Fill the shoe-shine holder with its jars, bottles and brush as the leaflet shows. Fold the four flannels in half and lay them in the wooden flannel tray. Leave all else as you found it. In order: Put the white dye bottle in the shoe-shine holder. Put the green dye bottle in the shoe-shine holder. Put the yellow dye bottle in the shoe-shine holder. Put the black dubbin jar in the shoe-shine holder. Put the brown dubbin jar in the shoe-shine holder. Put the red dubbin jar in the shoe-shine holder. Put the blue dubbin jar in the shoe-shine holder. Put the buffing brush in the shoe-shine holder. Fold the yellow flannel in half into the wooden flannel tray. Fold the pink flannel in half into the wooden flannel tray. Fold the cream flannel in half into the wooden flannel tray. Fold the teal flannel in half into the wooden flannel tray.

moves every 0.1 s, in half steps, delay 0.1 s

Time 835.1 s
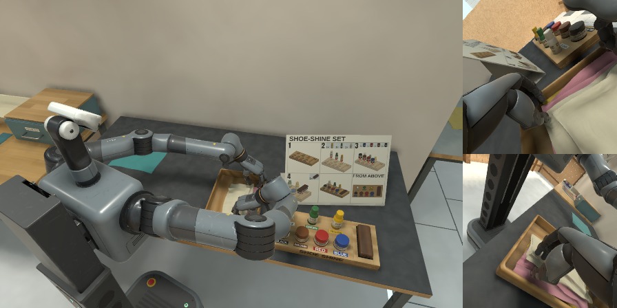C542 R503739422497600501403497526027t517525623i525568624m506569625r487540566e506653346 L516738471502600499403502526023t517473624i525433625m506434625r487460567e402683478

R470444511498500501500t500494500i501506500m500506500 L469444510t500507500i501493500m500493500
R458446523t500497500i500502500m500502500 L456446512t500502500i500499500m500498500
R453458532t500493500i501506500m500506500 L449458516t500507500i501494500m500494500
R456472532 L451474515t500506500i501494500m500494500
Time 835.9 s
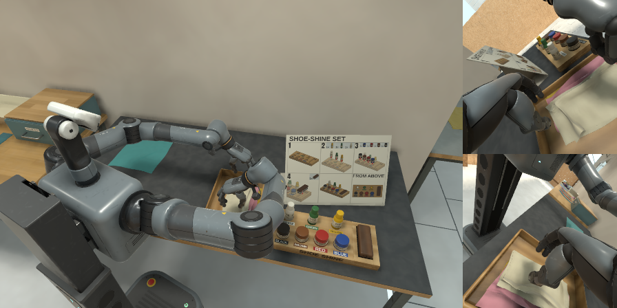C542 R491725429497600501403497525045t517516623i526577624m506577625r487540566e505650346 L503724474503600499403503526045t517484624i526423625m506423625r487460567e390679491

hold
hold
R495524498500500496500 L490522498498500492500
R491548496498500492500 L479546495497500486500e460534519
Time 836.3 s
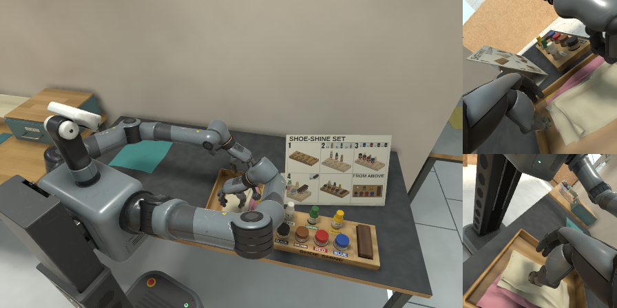C542 R491725429497600501403497526045t517516623i526578624m506577625r487540566e505650346 L503724474503600499403503526045t517484624i526422625m506422625r487460567e390679491

R487556493497500490500 L473558496495498482500
R488554495499500489500 L475554495495500482500
R488556495499500489500 L475554495495500482500
R488554495497500490500 L477554494494500485500
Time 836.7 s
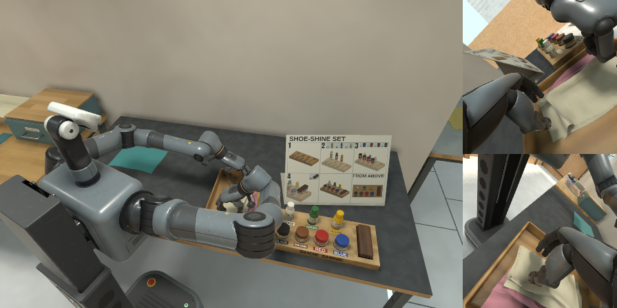C542 R489737428504600499403504526045t517516623i526578624m506577625r487540566e506652347 L498736473516599496405516525045t517484624i526422625m506422625r487460567e380688494

R492542498e508508514 L486544496497500490500
R497530499 L496530500
R501518502 L500518500
R501512497 L500512500
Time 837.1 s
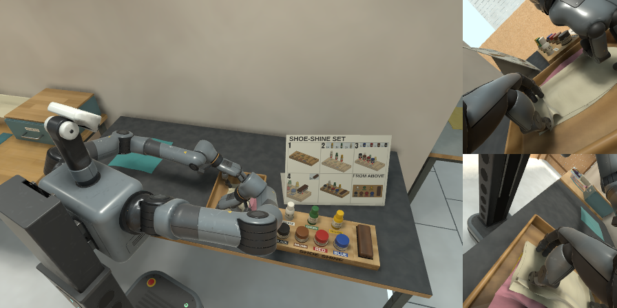C542 R488746428508600498404508526045t517516623i526578624m506577625r487540566e508654350 L496744473522597495406523525045t517484624i526422625m506422625r487460567e375696494

R502506499 L500506500
L500504500
L502504504
Rm500501500 L503504510
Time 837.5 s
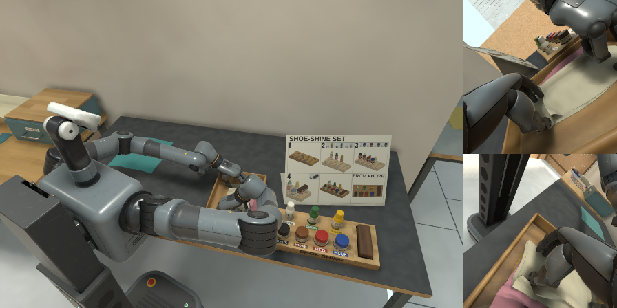C542 R488746428507600498404508526045t517516623i526577624m506577624r487540566e508655350 L496745472522597495406522525045t517484623i526422625m506422625r487460567e375696494

L506504515
L507504517
L507504517t499501500
Ri500500501m500501501 L506504515
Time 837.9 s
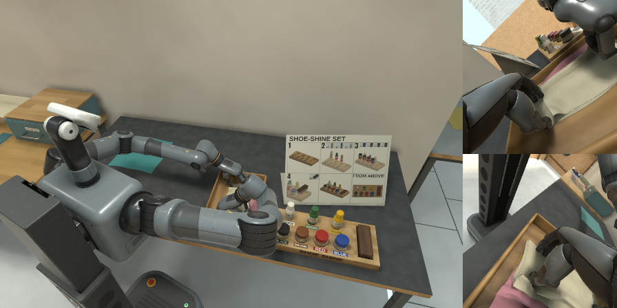C542 R488746428507600498404507526045t517516623i526577624m506577624r487540566e508655350 L497745475522597494406522525045t518483623i526422625m506422625r487460567e376695494

L506504515t498502500
L506504515
Ri500501500
hold
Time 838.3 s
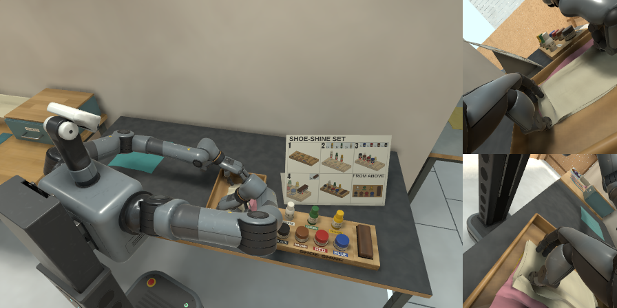C542 R488746428507600498404507526045t517516623i526577625m506577625r487540566e508655350 L498745478522597495406522525045t518483623i526422625m506422625r487460567e377694494

R500496500 L499496503t498502501
R500486500 L499488503t498503501
R498470501m500501500 L499472503
R495456503i500501500 L496456502500500504500t501500500i500499500m500499500e501470511
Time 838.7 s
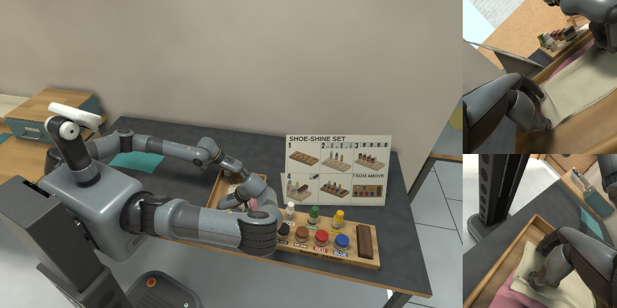C542 R488744428507600498404508526046t517516623i526578625m506578625r487540566e508655350 L498743478521598495406522525047t516486624i526422625m506422625r487460567e376694494

R488444507502500504500t500499500 L488442504502500508500e501458515
R484438513501500506500t500498500m500501499 L481438510503500510500t501500499i500498500m500498500e493454517
R471442522502500508500i500501500 L470442516504500512500i500499500
R461448530502500508500i500501500m500502500 L459448522503500514500i500499500
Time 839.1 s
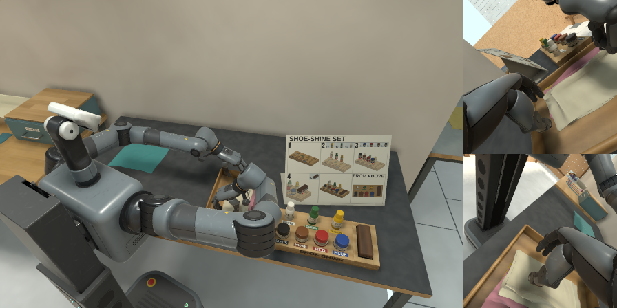C542 R485732430505600499403505526047t516515623i526579625m506579625r487540566e506651348 L495731480516599496405516525048t517485624i526421625m506421625r487460567e376686497

R451460535501500506500m500501500 L450462525503500514500t500501500i500499500m500499500
R450472538501500506500i500501500 L450472525504502512500
R468486524 L466488518
L489496508499500503500
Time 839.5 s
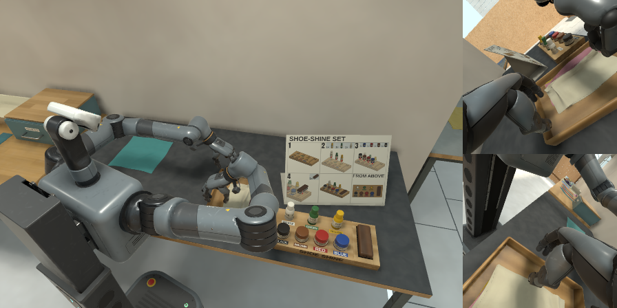C542 R475724437500600500403500526049t516514623i527580625m506580624r487540566e508652351 L485723485508600499404508526050t517487623i527420625m506420625r487460567e370680501

R500500500 L499500498
R502500499
hold
hold
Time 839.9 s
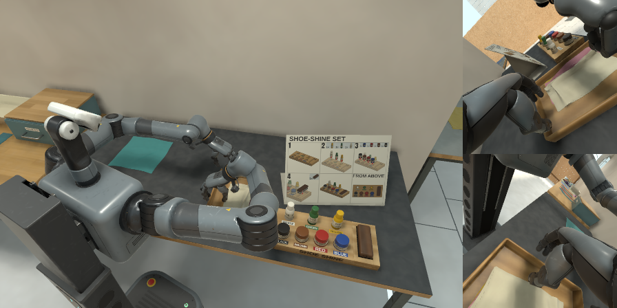C542 R475724437499600500403499526049t516514623i527580625m506580624r487540566e508652352 L484723485507600498404507525050t517487623i527420625m506420625r487460567e368679501

R482500514 L483500516
R464500530 L467500531
R446500547 L448500548
R436500554 L439500555
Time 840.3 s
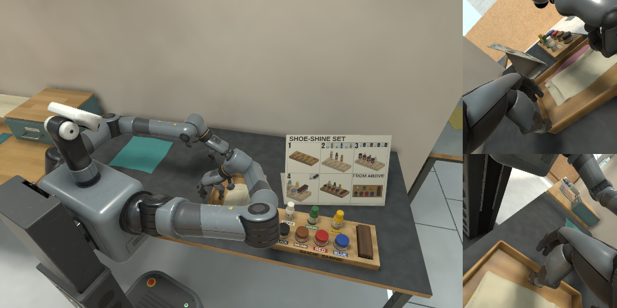C542 R470724441499600500403499526049t516514623i527580625m506580624r487540566e510654356 L479723489507600498404507525050t517487623i527420625m506420625r487460567e365679502

R431500557501500502500 L434500560501502502500
R432500555 L433502558e443488508
R432500554 L435502557
R430500555501502502500 L435500557499500503500
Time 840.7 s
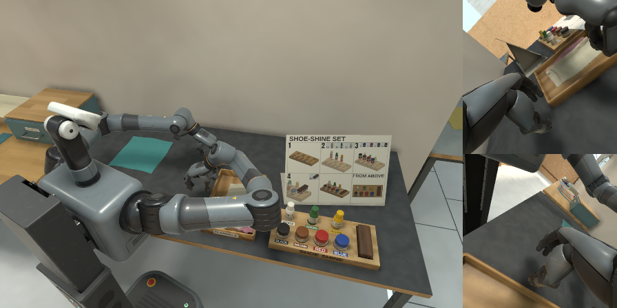C542 R455724454499600500403499526049t516514623i527580625m506580624r487540566e513659371 L465723502506600499404506526050t517487623i527420625m506420625r487460567e352678504

R430500555e495508584 L433500558
R432500554 L435500557
R431500553 L434502555501502502500
R431500553503502501500 L433502554
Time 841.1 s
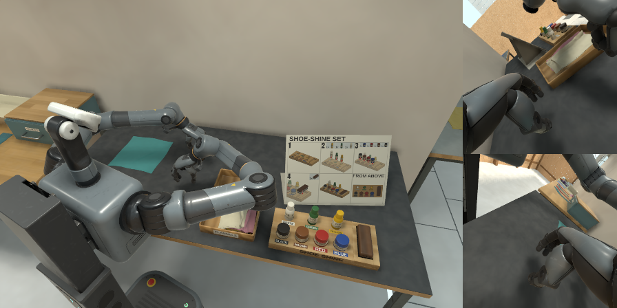C542 R440725466498600500404498527049t516514623i527580625m506580624r487540566e513662389 L451724514505600498404506526050t517487623i527420625m506420625r487460567e340677504

R431500553 L433500554e456486494
R431500553 L433500554
R429502554 L434502555
R429504554 L433504554499500503500
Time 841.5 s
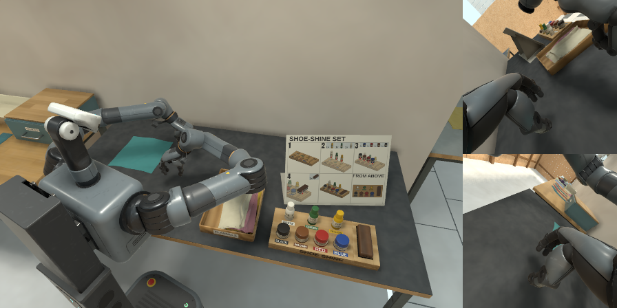C542 R425725477498600500404498527049t516514623i527580625m506580624r487540566e507663407 L436724526505600499404505527050t517487623i527420625m506420625r487460567e330675503

R429506554501502502500 L433504554
R427506555 L432508554501502502500
R426506553 L432510554
R428510552503500501500 L433510554e480496492
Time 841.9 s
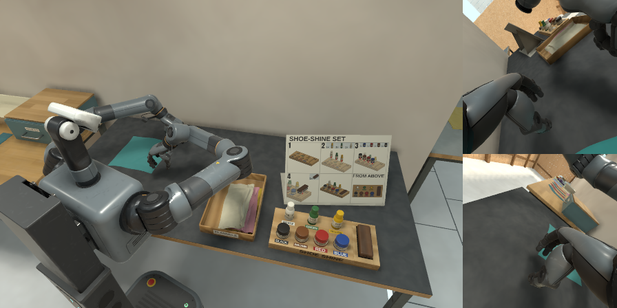C542 R409726489497600500404497528049t516514623i527580625m506580624r487540566e497665423 L421725538504600499404504528050t517487623i527420625m506420625r487460567e323675501

R428512552 L432512552e483496493
R428514552 L432512552e486494496
R429514549 L431516550
R431514548503502501500 L433516549
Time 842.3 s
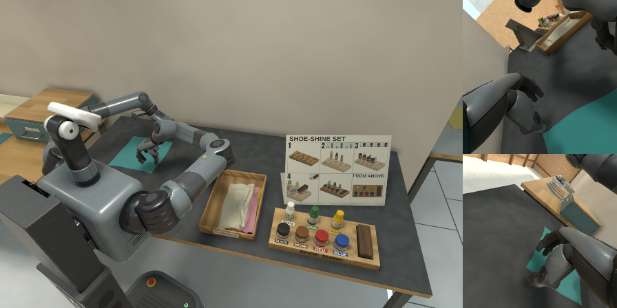C542 R393729500497600500404497528049t516514623i527580625m506580624r487540566e483667436 L406728549504600499404504528050t517487623i527420625m506420625r487460567e319675499

R431516546 L435518544500502500500
R433520540 L437520543
R435528539 L437530540
R438536537501502502500 L440538536
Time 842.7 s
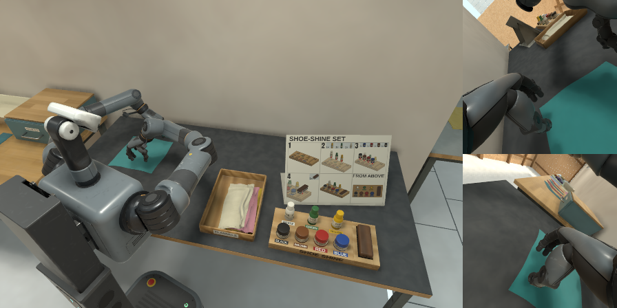C542 R378733510497600501404497528049t516514623i527580625m506580624r487540566e467671445 L392732559504600499404504529050t517487623i527420625m506420625r487460567e317676498

R443544533 L447544533
R449546527 L451546528
R463538520e443518503 L464538521501500502500
R475528513503500501500e457506505 L475528513
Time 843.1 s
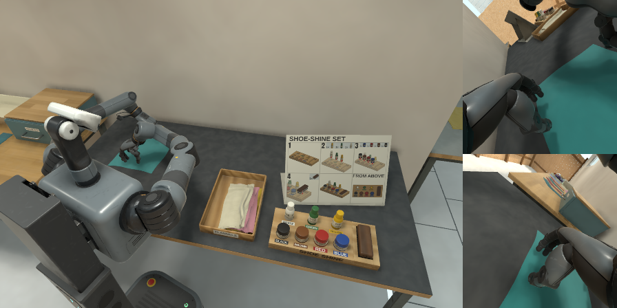C542 R366742516496600500404496529049t516514623i527580625m506580624r487540566e450678448 L380742565504600499404504529050t517487623i527420625m506420625r487460567e318680498

R488514507e479502502 L488514507
hold
hold
hold
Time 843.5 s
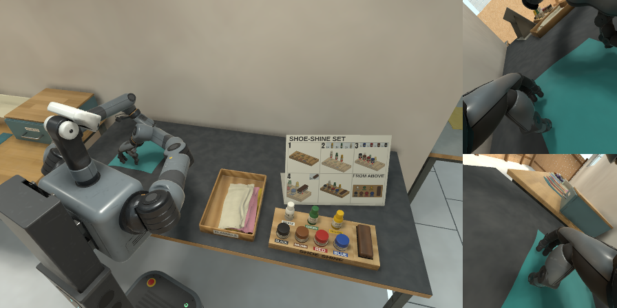C542 R363745518496600501404496529049t516514623i527580625m506580624r487540566e444679448 L378745567503600499404504529050t517487623i527420625m506420625r487460567e320682499

R500500500
hold
R500504500 L500504500
R504512498 L499512503
R504516498e500502500 L499516503
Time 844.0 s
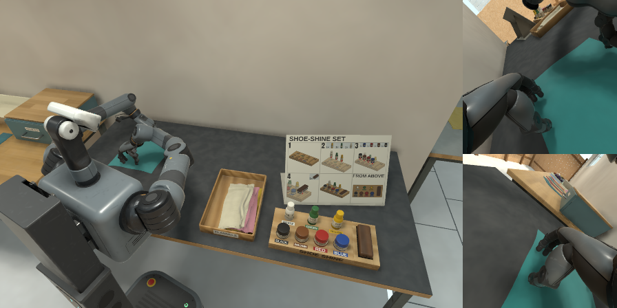C542 R363746518496600501404496529049t516514623i527580625m506580624r487540566e444679448 L378745567503600499404503529050t517487623i527420625m506420625r487460567e320682499

R503514501e495498503 L501514502
R500510500 L500512500
R500508500 L500508500
R500506500 L500508500
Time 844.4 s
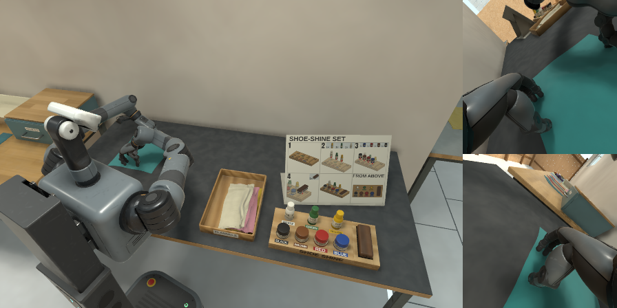C542 R364748518496600501404496529050t516514623i527580625m506580624r487540566e444680448 L378748567503600499404503529050t517486623i527420625m506420625r487460567e321683499

L500508500
hold
Rt501499501
Rt502499501
Rt501503500i500498500m500499500 L500506500t501497500i500501500m500501500
R498506501500502500500t502511498i500495499m500495499r500500498 L502506499499504498500t501490499i500505499m500505499r500500498
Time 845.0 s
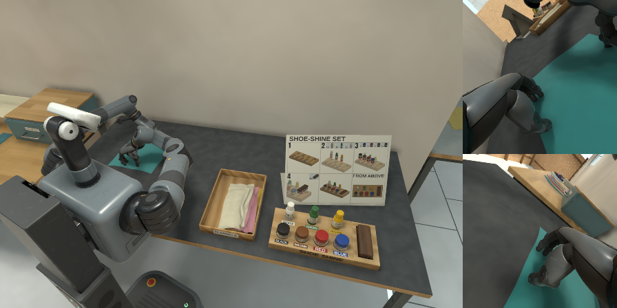C542 R364748518496600501404496529050t516514624i527580625m506580624r487540566e443680448 L378748567503600500404503529051t516487623i527420625m506420625r487460567e321683499

R495506503500504500500t501502500i500498500m500498500r500500501 L504506498t500495500i500505500m500505500r500501500
R492506502499504503500t501505500i500498500m500498500r500500501 L508506498499504498500t501490499m500504499r500500499
R492506502499504503500t502518498i499492499m500493499r500500499 L508506498497504499500t500500501m500501500r500500501
R494506501501504502500t503531493i499486497m500487497r500500497 L508506498497504499500t500495500i500502500m500502500
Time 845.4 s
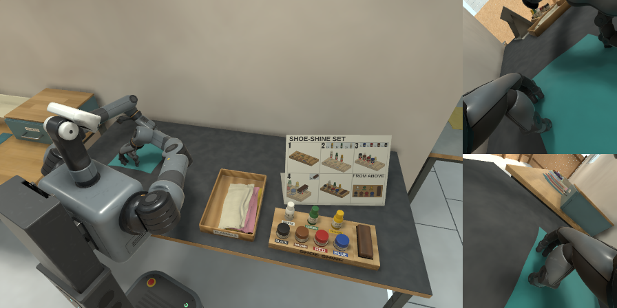C542 R363749518497600501405496532047t516513624i526577625m506577624r487540567e443680448 L379748567503600500405503531044t517485623i526425625m506425624r487460566e322683499

R492506502501504502500t504536491i499485497m500486496 L510504497499506498500t501486498i500506499m500506499r500500498
R493506504499504503500t503528490i499486497m500487496r500500497 L508506498t500498500i500505500m500504501r500500501
R494502506500504500500t502515495i499489498m500490498r500500497 L510506497499504498500i500505500m500504501
R495500503500504500500t500504500 L511504494499506498500t500503500i500503500m500503501r500500501
